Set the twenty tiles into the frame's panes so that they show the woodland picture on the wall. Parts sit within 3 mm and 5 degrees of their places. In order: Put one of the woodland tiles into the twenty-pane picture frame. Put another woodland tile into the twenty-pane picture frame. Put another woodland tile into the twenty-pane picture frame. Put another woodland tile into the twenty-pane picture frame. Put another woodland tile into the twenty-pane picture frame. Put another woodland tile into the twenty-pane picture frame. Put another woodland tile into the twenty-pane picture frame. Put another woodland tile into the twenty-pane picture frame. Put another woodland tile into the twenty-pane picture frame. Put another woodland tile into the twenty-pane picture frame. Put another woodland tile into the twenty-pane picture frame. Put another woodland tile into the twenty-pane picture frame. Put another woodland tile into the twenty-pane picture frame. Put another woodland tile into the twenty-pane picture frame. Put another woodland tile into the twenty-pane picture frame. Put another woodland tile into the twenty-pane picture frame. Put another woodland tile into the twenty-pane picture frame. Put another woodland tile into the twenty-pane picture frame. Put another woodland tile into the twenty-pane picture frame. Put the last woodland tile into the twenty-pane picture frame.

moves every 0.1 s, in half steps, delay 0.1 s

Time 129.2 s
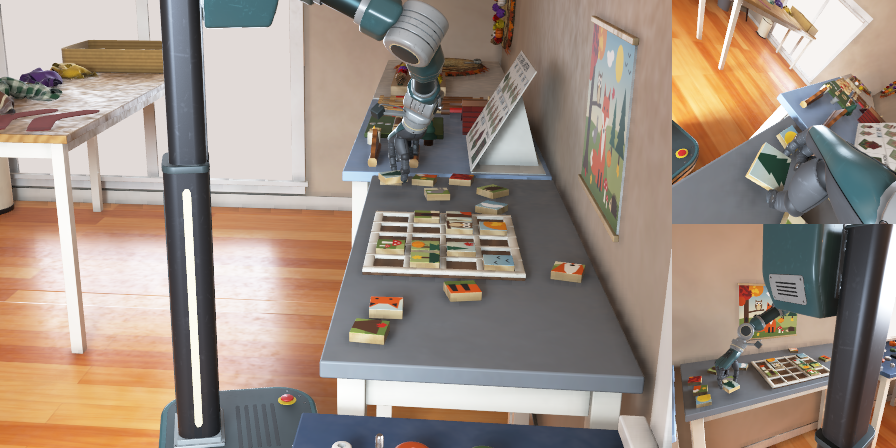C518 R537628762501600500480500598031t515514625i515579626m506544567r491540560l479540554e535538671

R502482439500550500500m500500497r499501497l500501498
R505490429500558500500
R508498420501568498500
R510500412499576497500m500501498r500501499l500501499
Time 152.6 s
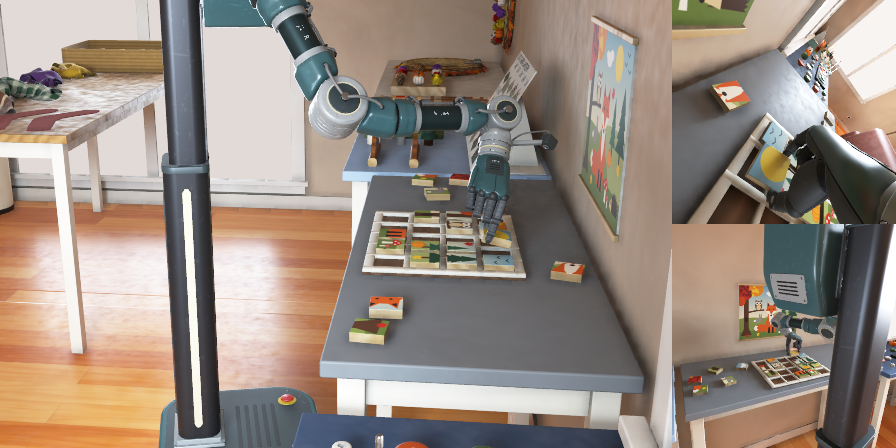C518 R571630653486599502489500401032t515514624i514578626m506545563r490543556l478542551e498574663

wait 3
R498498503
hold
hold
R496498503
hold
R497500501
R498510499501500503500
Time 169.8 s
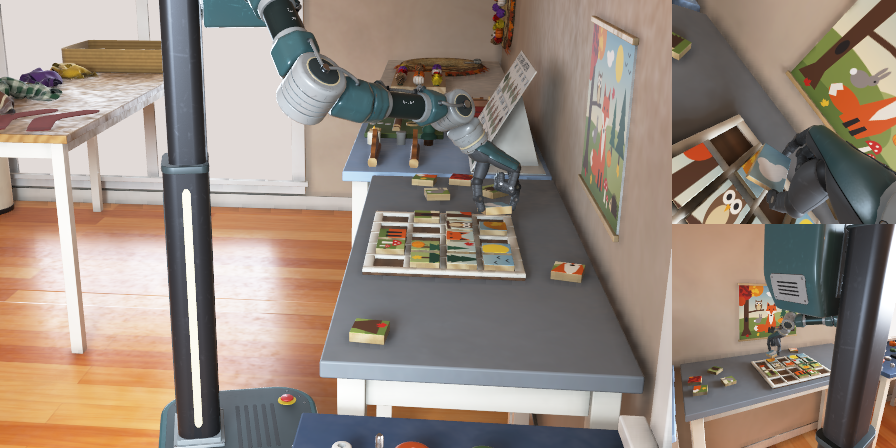C518 R579627676501599489600500508032t515514624i515579625m506545563r490542556l478541552e484561636

R487516442495532502500
R492510470497516501500
R496504491
hold
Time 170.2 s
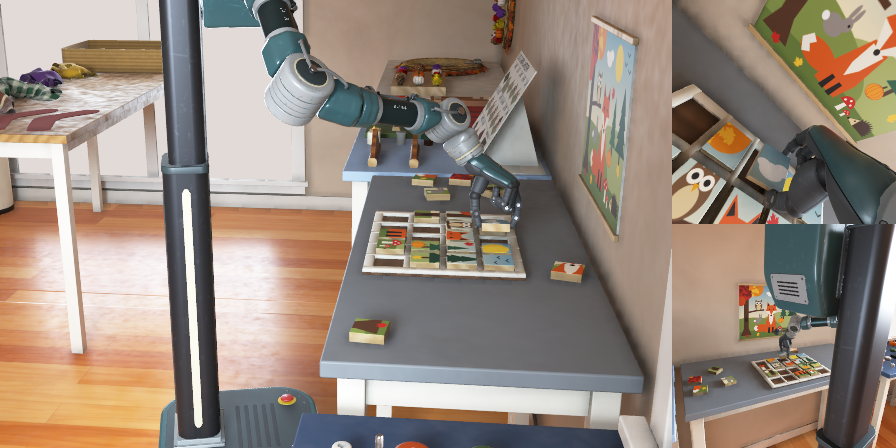C518 R576630665499599487599500489032t515514624i515579625m506545563r490543556l478542551e481561636

hold
hold
R497510501496504500500
R497522501493506501500
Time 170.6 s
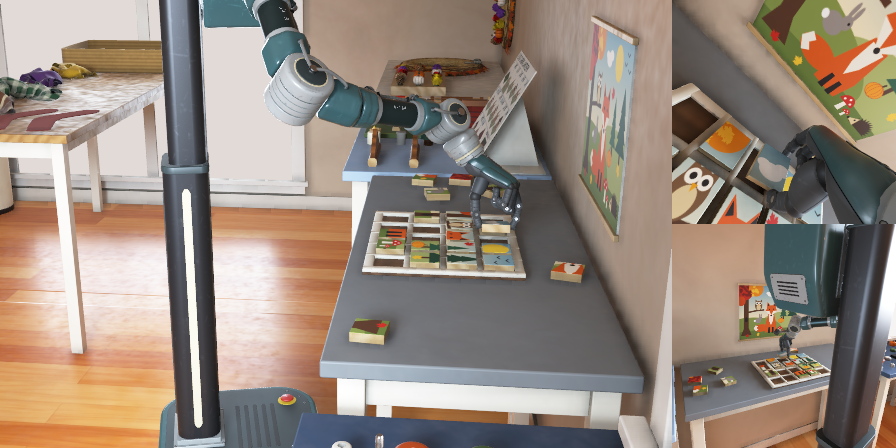C518 R576631665499599485599499488032t515514624i515579625m506545563r490543556l478542551e482562636

R498526503495504502500
R499522502
R497514505
R497506505t501508499i500492499
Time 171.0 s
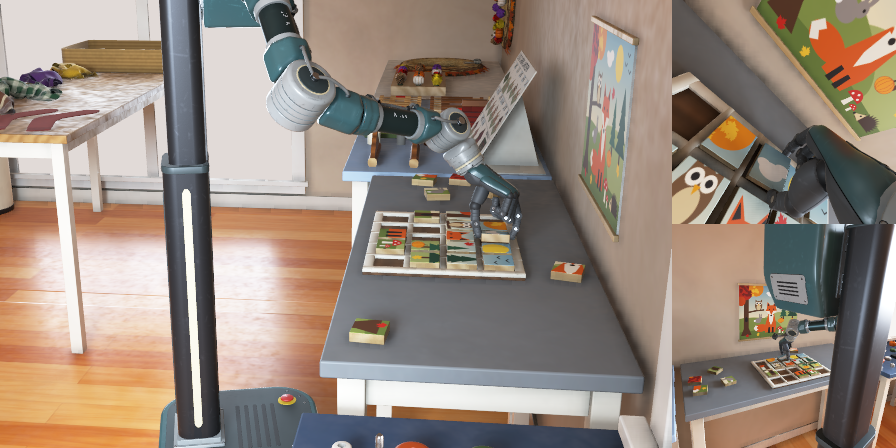C518 R576636665498599483599500487032t515514624i515579625m506545563r490543556l478542551e482565639

R499500506t500503500i500497500
R499498506t500499500i500501500
R500498504t500499500
R501498503t500498500i500502500
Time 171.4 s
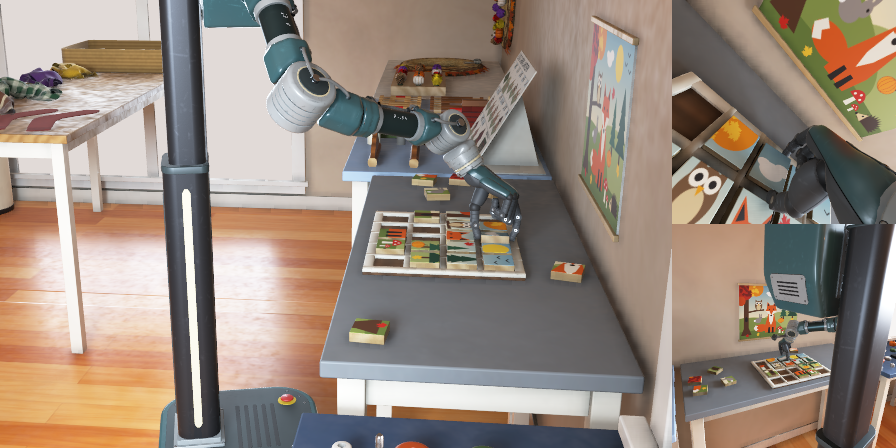C518 R577636666498599483599500487034t515513624i515580625m506545563r490543556l478542551e482565640

Rt500498500i500502500
Rt500498500
Ri500502500m500500501
Rm500499503r500499502l500499501
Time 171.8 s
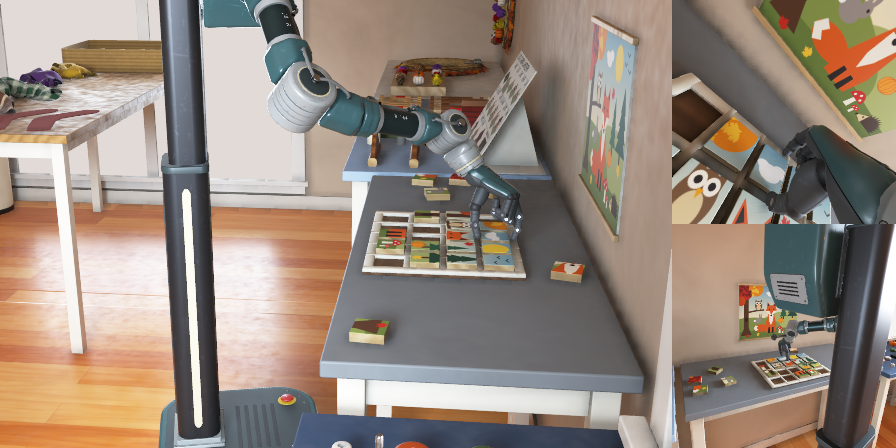C518 R577636666498599483599500487037t515511624i515582625m506545563r490543556l478542551e482565640

hold
hold
R499494502t500502500i500498500m500499509r500498509l501498508
R499486502t500505500i500496500m500500508r500498508
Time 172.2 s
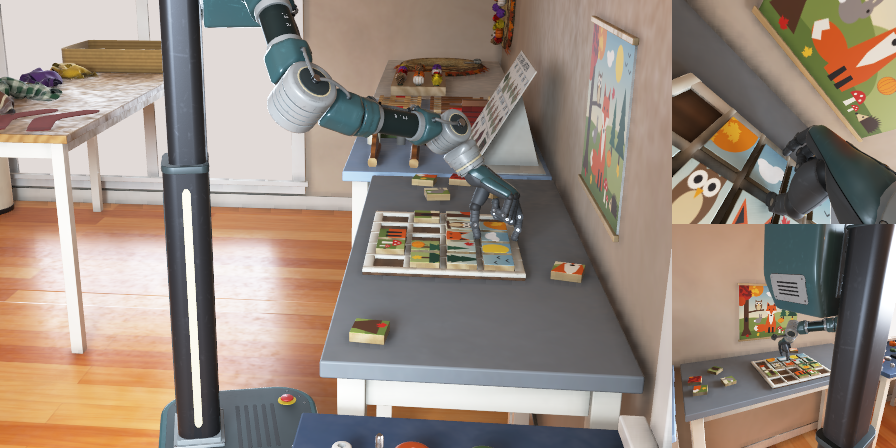C518 R577635666498599483599500487036t515512624i515582625m507543570r490541561l478540555e483565640

R499476502t500509499i500491499m500500504r500499504l501499504
R498472499t501511499i501490499m500500497r500500497l501500498
R505472487503502499500t500498500i500502500m500500501r500500502l500500501
R517474470504506500500r500500502l500500502
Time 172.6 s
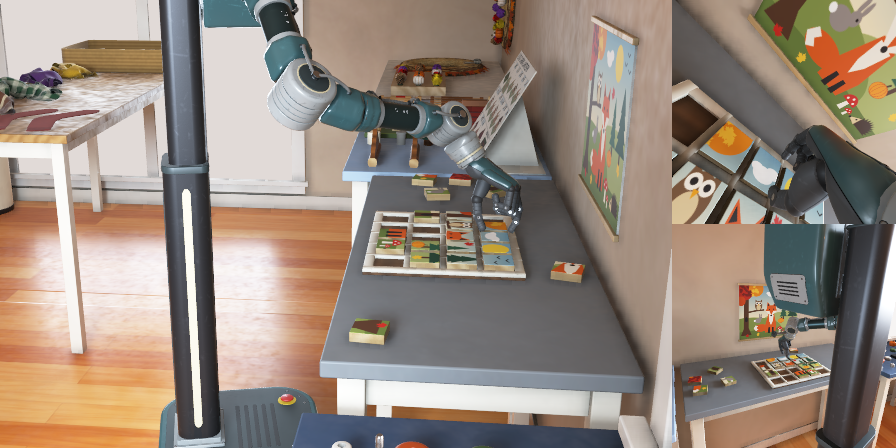C518 R578630665498599484599500486023t515520624i516574625m507543571r490540562l479539557e483563638

R537480443507510499500t499488501i499512501r500500502l500500502
R553488417508514498500t500492500r500500501l500500501
R563494400511518497500
R566498395513520498500
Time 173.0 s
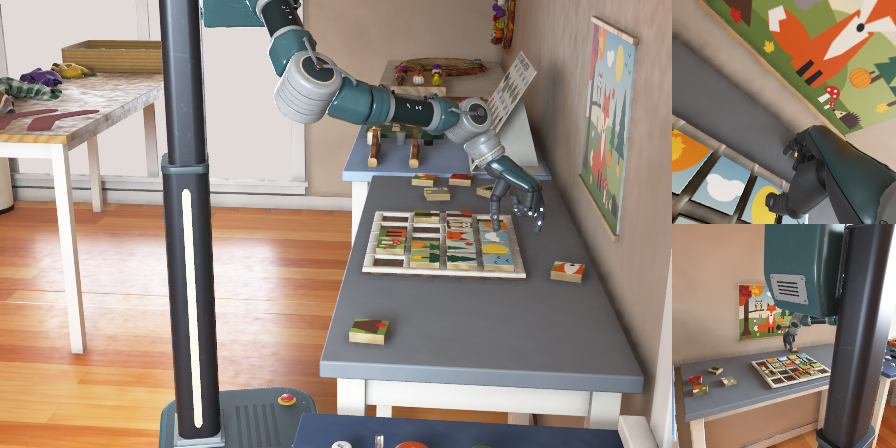C518 R589628646497600492597501475040t515509624i515586626m506544574r490540566l479539559e487559637

R564506398512518495500t500499500
R558512409510516494500
R543516428506512497500
R530512450504510497500
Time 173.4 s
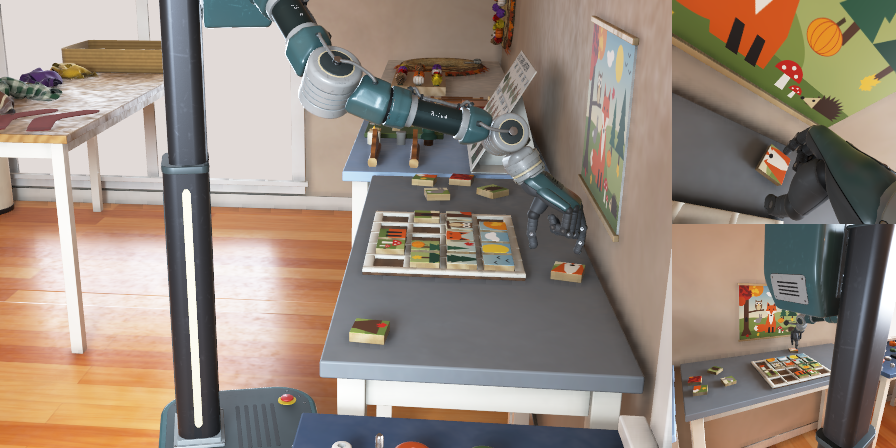C518 R601631627499600500593501464041t515508624i515586626m506544574r490540566l479539559e497558641

R515508477
hold
hold
R495498502
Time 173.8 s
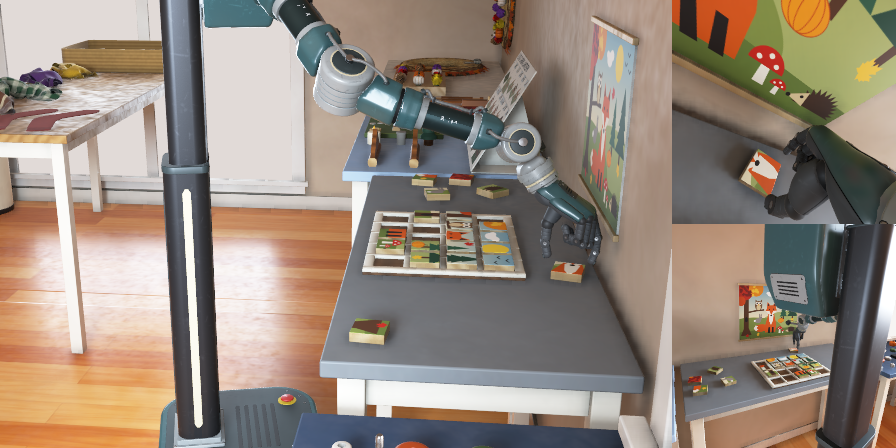C518 R602631625500600500593500463041t515508624i515586626m506544574r490540566l479539559e500558643

hold
hold
hold
R496518503
R495534504501500498500t500503500i500499499
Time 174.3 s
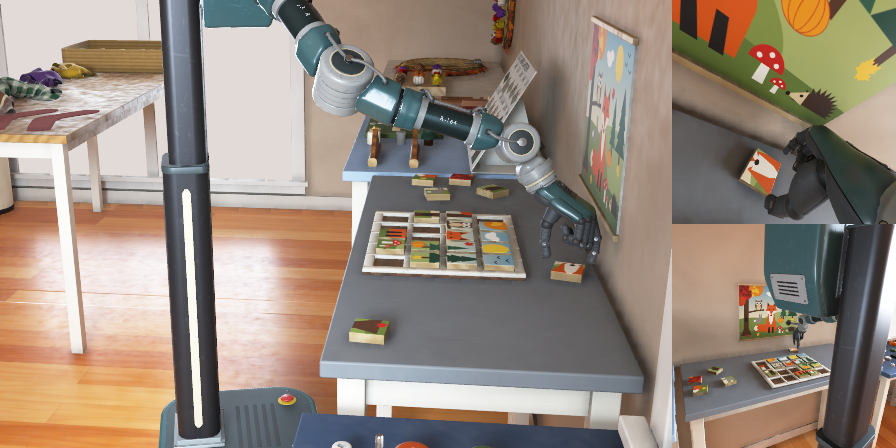C518 R602632625500600500593500463041t515508624i515586626m506544574r490540566l479539559e501558644

R495536504t500505500i500497499
R496524503t500505500i500496500
R496512503t500504500i500494500
Rt500504500i500494500
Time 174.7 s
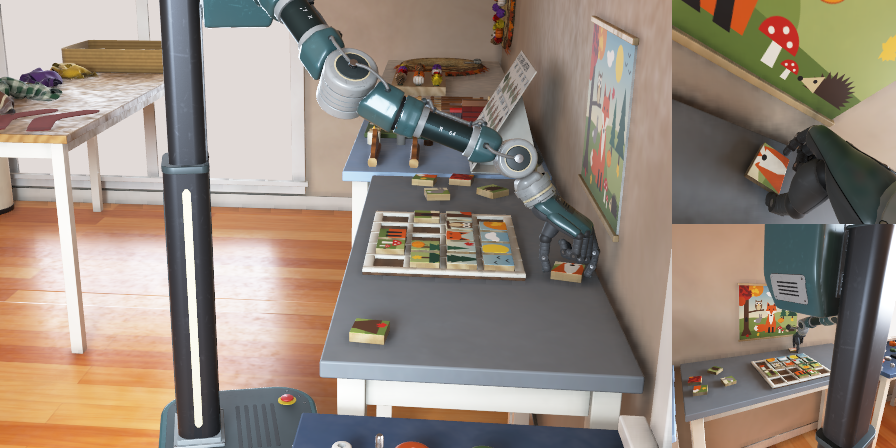C518 R602639625500600500593500463035t515512624i515582625m506544574r490540566l479539559e502560647

Ri500495500
Rt500501500i500498500
Rt501505500i501494500m500500499r500500499l500500499
Rt501510499i501490499m500500497r500500497l501500497
hold
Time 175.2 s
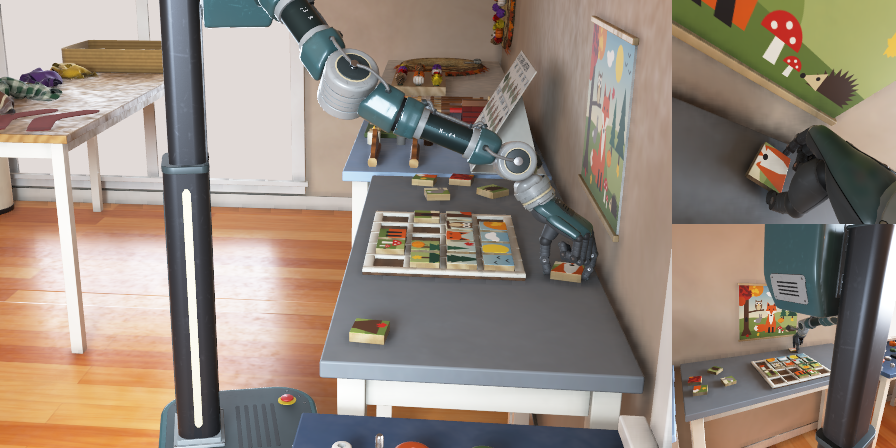C518 R602639625500600500593500463032t515513624i515579625m506544573r490540565l479539558e502560647

Rt500511499i501489499m500500497r500500497
Rm500500497r500500497l501500498
Rm500500497l500500498
Rm500500497r500500497l500500498
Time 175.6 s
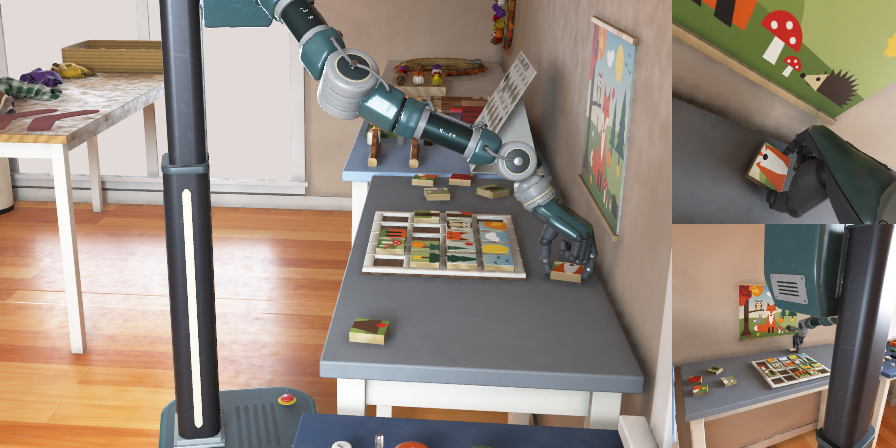C518 R602639625500600500593500463032t515514624i515578625m506544569r491540561l479539555e502560647

Rt501511499m500500497r499500497l500500498
hold
Rm500500497r500501498l500501498
R496486503
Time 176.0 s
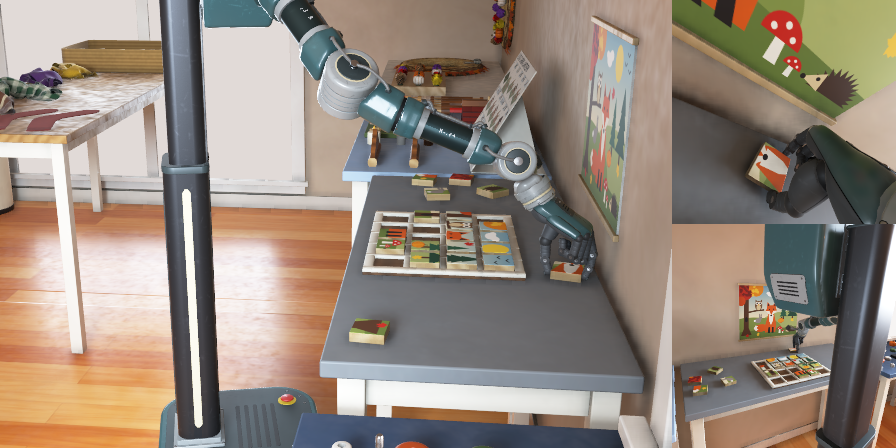C518 R602639625500600500593500463032t515514624i515578625m507544565r490540558l479540553e502560647

R496468503
R493452505500502500500m500501498r499501499l500501499e486482472
R485444510499506502500
R467452523499516502500
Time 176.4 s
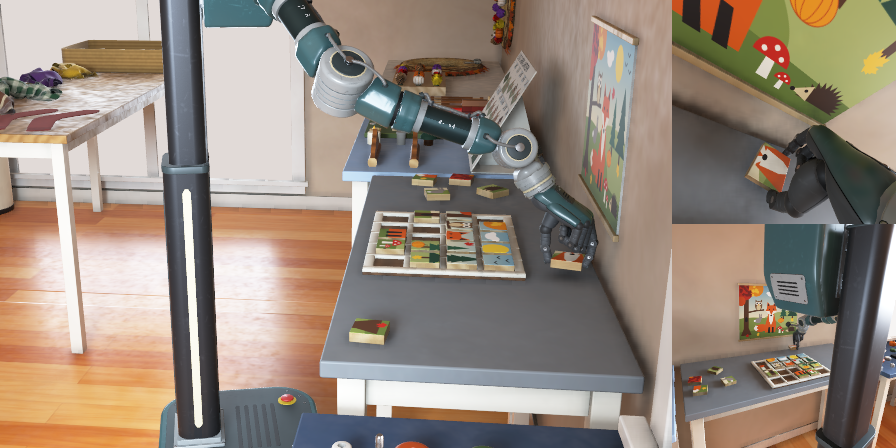C518 R601631626500600500592500461032t515514624i515578625m507545563r490541557l478541552e498558641

R446466539498530503500r500501499l500501499
R422482557495544504500
R404488573495556504500
R392494582495564504500
